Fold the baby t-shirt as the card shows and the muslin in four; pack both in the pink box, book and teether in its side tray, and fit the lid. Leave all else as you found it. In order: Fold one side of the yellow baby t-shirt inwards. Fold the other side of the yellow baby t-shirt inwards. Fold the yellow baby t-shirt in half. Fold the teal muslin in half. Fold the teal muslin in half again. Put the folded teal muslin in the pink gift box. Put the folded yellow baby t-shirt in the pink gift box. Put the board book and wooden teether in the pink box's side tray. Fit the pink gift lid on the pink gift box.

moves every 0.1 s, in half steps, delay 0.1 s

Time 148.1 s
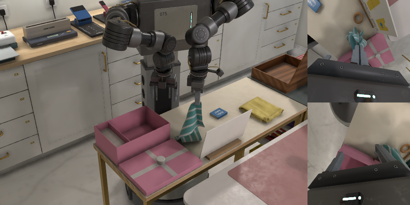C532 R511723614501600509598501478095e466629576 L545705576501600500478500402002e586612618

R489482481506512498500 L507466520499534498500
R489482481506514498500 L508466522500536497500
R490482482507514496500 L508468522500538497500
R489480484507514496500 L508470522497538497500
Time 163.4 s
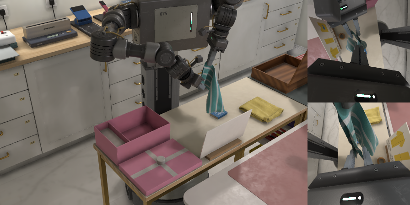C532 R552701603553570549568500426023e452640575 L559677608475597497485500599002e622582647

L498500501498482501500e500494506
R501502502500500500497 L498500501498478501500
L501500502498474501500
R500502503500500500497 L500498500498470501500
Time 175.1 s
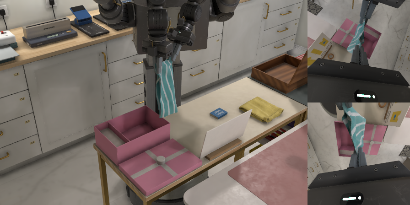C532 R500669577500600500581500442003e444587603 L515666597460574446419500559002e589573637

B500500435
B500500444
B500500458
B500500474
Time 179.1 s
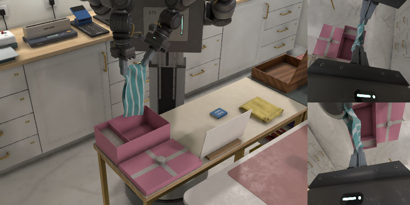C532 R469675583500600500562500422003e421591621 L489672598448574459438500578002e571579616

R493532498500504500500 L495532497500504500500
R491534502 L493534501
R490534506500504500500 L492534507500502500500e475520487
R488534513 L491534511500502500500e471518491
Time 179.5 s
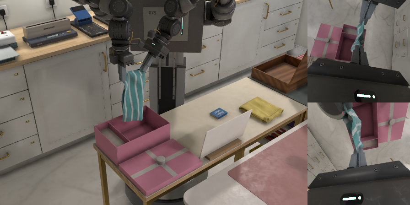C532 R468682582500600500560500420003e420595618 L488679598447574460440500580002e568584611

R485532516 L488532513
R484530519 L486530517
R484526521 L484528521
R483524523 L482526526
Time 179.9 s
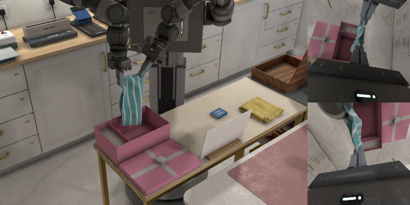C532 R465688585500600500560500420003e416599617 L485685600446574460440500580002e562588610

R480524525 L481524527
R481524524 L482524526
R486526520 L487526519
R494528508e496512495 L494530508
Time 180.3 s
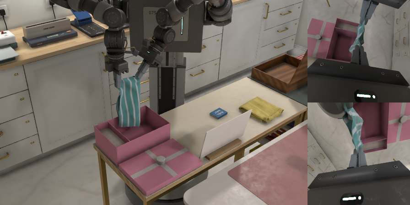C532 R461694590500600500559500420003e411602618 L482690605446574460440500580002e553590610

R502532499e505514490 L502534499
R509534489 L508534491
R512530487 L514530485
R514520483 L516520481
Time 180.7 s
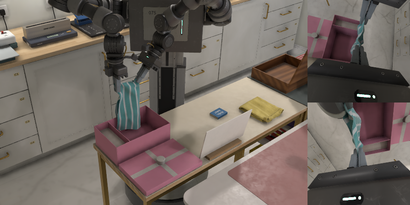C532 R461700591500600500560500420003e411606616 L481697606446574460440500580002e550596608

R516512479 L517512480
R522506473 L520506475e535510483
R525506471 L525506471e541510480
R525504468 L526506469
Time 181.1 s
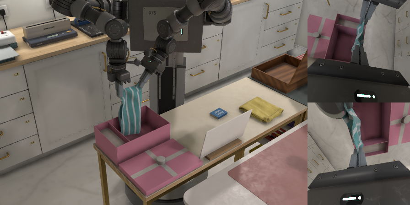C532 R464703586500600500560500420003e415608613 L484700601446574460440500580002e555599604

R524506469 L524506469
R522506471 L522506471
R522508471 L522506471
R522506471 L523508472
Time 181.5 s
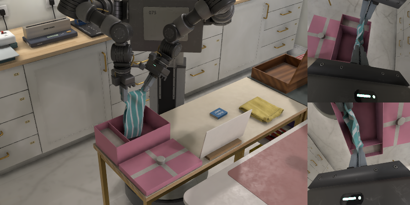C532 R469704580500600500560500420003e421610610 L489701595446574460440500580002e564602600

R522508471 L523510472
R521508472 L523508472
R521510472 L522508471
R522510473 L521510472
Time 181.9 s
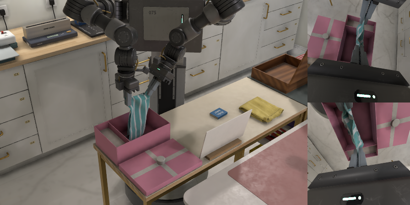C532 R473706574500600500560500420003e427612607 L494703589446574460440500580002e572606597

R522512473 L520512475
R521512472 L520514475
R519514473 L522514473
R519516473 L521516472e545538488
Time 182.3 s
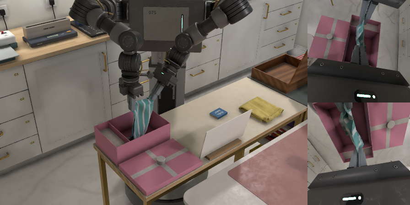C532 R477708568500600500560500420003e434615604 L498705584446574460440500580002e580610594

R520516475 L520516475e545542488
R520518475 L520518475e538534492
R519518476 L520518475
R517520477 L517520477
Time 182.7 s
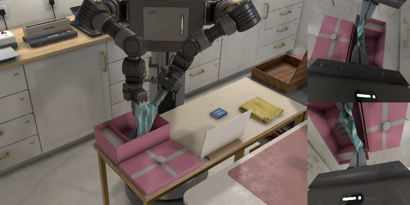C532 R482712563500600500560500420003e440618602 L502709578446574460440500580002e588617592

R517520477 L516520479
R516522479 L516522479
R516522479 L517524480e527536495
R514524480 L516524481e533546495
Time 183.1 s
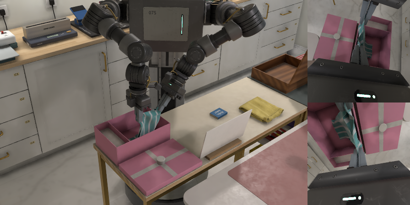C532 R485716558500600500560500420003e446622601 L505713573446574460440500580002e593622591

R514524483 L515524484
R511522485 L513522484
R508520488 L510520487
R507518489 L508518491
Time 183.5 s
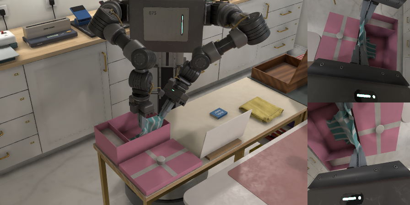C532 R488721554500600500560500420003e451627600 L508718569446574460440500580002e598630591

R506514492 L506516492
R506512495 L505512493
R503510495 L505510496
R502506496 L503506497
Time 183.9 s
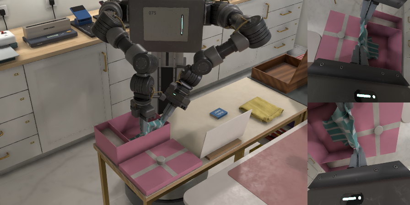C532 R489724553500600500560500420003e454630599 L509721567446574460440500580002e599633590

hold
hold
hold
R498490501 L500490503499502498500
R498482504 L497482505
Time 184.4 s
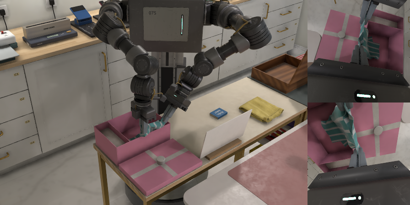C532 R489725552500600500560500420003e455631599 L510722567446574460440500580002e600634590

R495472507 L494472508
R493468511502502499500 L493468511502500499500
R492460512e482462507 L492460512
R490452513 L490454513502500499500
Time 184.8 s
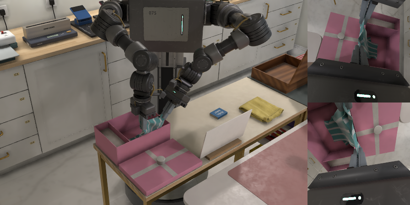C532 R489720553500600500559500419003e453627599 L509717568446575460441500581002e599630591

R489446518 L490446516503502497500
R487442522500502500500 L488440520502502496500
R485438523 L487438522502502496500e480432517
R484438524500502500500 L485438523502502496500
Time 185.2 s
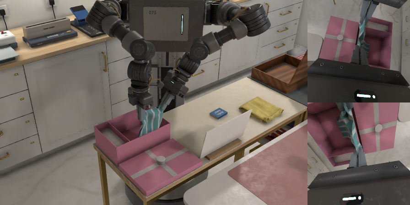C532 R487710557500600500559500419003e448619602 L507707571447576462442500581002e597620593

R484438527501504502500 L487438525503504497500
R484438527 L487438527506506498500
R485438529504506502500 L487440527506506498500
R482438531504506502500 L487440527506506498500
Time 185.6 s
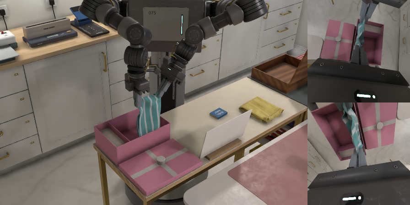C532 R483698562500600500557500418003e443609605 L504694576448578465444500583002e594608597

R480442535504508502500 L484442530506508498500
R479444539505508503500e480454525 L483444533509508498500e495452525
R478448542505508503500e485446531 L484446537509508498500
R478450545505508503500e483446536 L486448539507510496500
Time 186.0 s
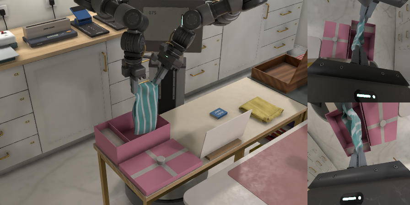C532 R480686569498600503553503415003e438601610 L501683582447580471448497585002e593598601

R479452552505512503500 L485452544509512495500
R480454559505512503500e473456536 L485456550510512494500
R477464565507514502500e470456539 L483464557512514495500
R475474569508512503500 L481474558510514497500
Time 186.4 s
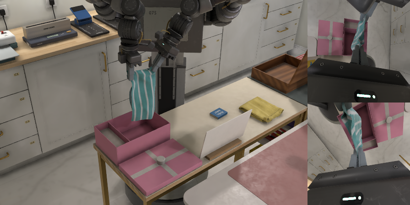C532 R476676579497600506546507412003e433591617 L498673591448583479454493588002e592590606

R477486565507512502500 L483488554507512499500
R479496558505510503500 L484496548506510500500
R481502548504508502500 L484500540504508502500
R484502543504506502500 L486502536504508502500
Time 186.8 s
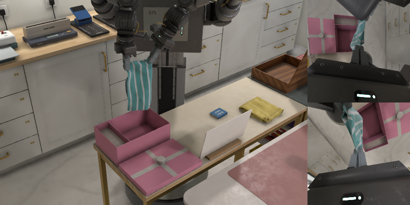C532 R471672592495599510539511408003e426587623 L495669602448584488461489591002e590587608

R487500534503506500500 L491502529503506500500
R491500526503504500500 L492500525503504500500
R495498515503502500500
hold
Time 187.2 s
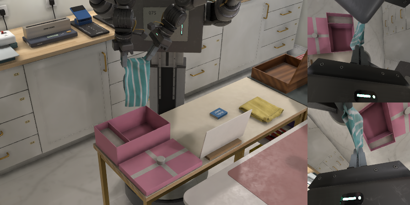C532 R469673599495599512535513407003e421587625 L492669608447584492465487593002e588587608

hold
hold
hold
R500500500
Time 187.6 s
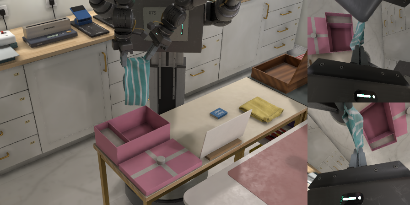C532 R468673600495599513535514407003e421587625 L492669609446584492465486593002e587587608

B500500501
B498500508
B494500522
B490500539
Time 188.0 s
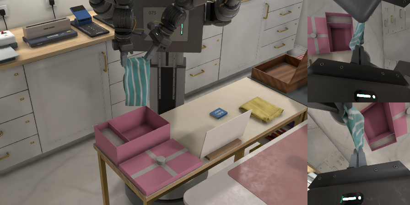C532 R469673600495599513535514407003e421587624 L493669609447584492465486593002e588587609

R505498503 B486499552
L507498505 B483499563
R505498503 B482499568
B481499571
